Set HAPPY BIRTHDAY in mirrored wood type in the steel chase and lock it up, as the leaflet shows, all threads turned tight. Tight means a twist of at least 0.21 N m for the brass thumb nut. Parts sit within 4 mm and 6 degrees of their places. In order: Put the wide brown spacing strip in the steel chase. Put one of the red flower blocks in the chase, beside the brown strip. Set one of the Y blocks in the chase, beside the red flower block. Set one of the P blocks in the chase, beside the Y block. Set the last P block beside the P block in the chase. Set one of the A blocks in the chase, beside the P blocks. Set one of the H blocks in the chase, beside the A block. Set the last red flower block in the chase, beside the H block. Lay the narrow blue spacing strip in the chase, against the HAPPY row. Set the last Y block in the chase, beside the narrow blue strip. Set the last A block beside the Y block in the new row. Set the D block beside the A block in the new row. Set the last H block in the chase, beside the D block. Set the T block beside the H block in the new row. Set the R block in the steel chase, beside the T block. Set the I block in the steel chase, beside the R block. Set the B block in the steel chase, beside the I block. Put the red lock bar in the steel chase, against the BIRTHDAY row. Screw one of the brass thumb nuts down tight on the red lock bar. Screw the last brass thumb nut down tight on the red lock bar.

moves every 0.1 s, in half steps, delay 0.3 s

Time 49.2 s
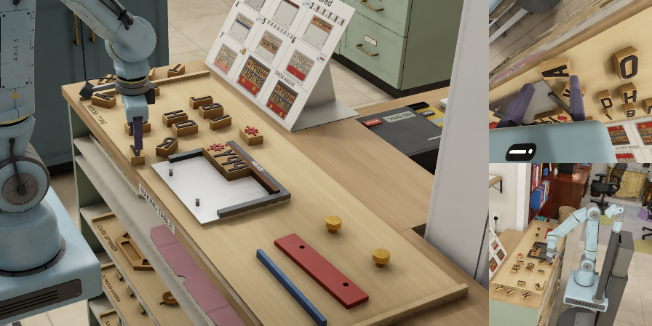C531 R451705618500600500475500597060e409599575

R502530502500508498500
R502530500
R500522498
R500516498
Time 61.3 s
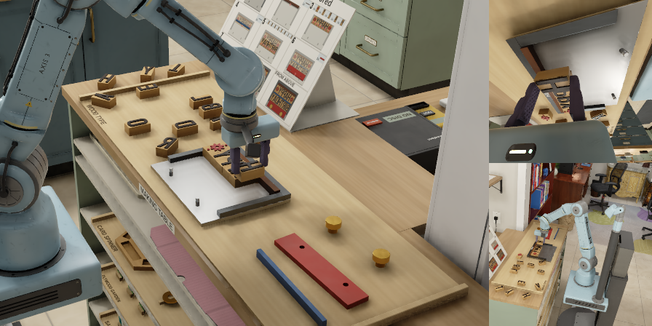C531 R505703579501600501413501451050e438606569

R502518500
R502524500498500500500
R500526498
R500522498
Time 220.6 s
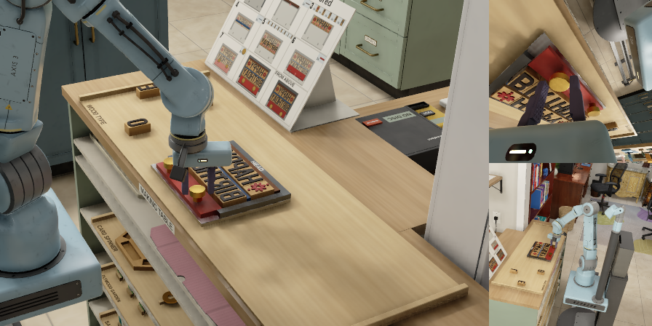C531 R483707565500600501404500471035e422602558

R505500495500454500500
hold
hold
hold
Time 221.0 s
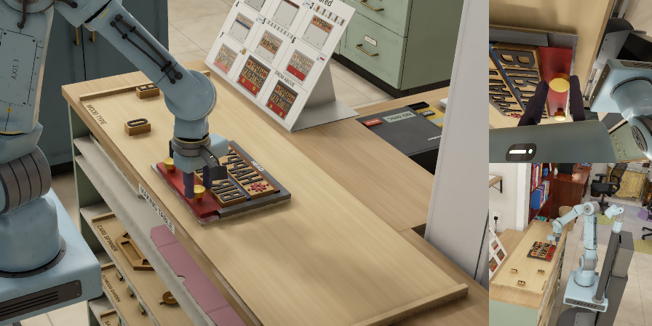C531 R484707564500600501436501423035e423603556

R500500500500500500465
hold
hold
hold
hold
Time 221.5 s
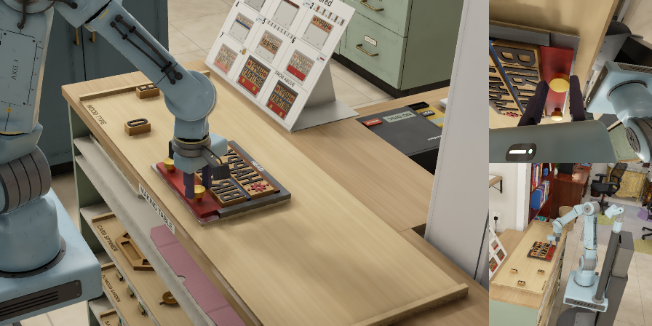C531 R484707564500600501437501423031e423603556

hold
R496500499500516502500
R495500505500556502500
R492500508500588502500
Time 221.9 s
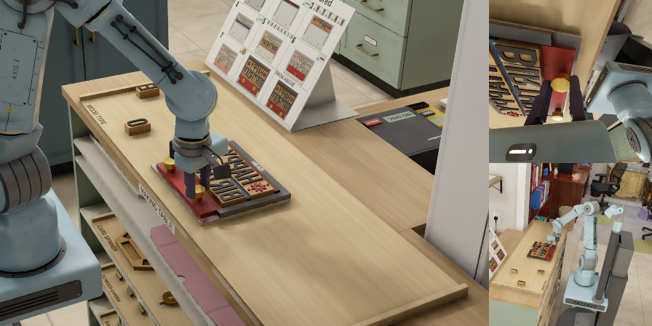C531 R485707564500600501437501423028e423603556

R494500511500598502500
R495500511500596502500
R499500512500594500500
R501500513500594500500
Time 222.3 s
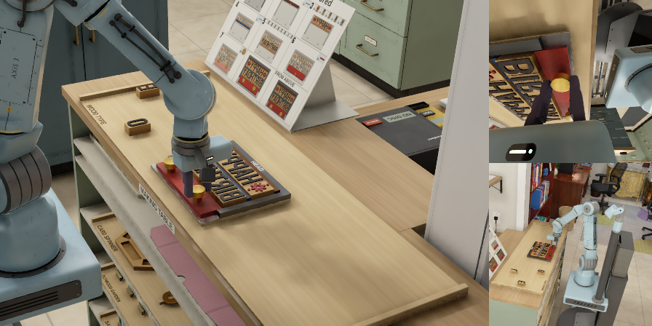C531 R483707565500600501408501460028e422602559

R504500511502594502500
R506500511502596500500
R508500510500596500500
R510500508500594500500
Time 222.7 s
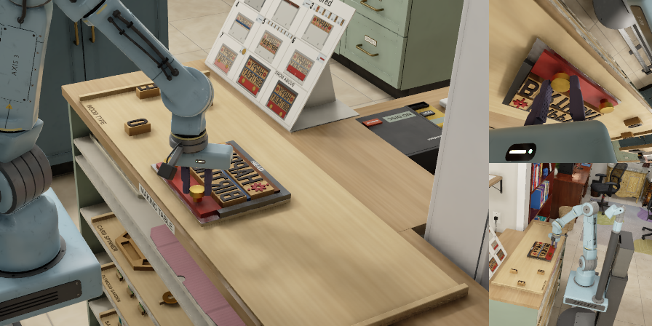C531 R483707567501600501402501522028e422602561

R511500506502594500500
R513500505502594500500
R514500503502594500500e513504497
R514500501502596500500e513504497
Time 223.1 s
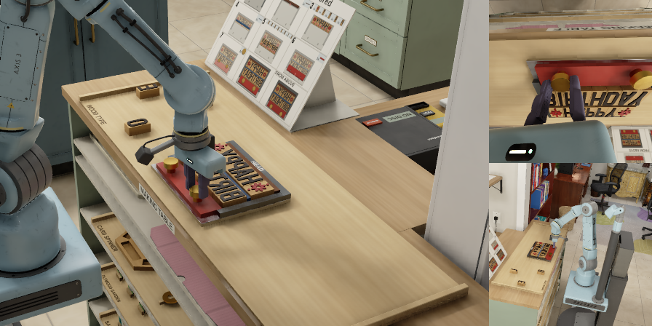C531 R484707570502600500449500586028e423602563

R515500499502600500500e512504501
R513500497500600500500e512504503
R514500493500600500500
R512500490502604498500
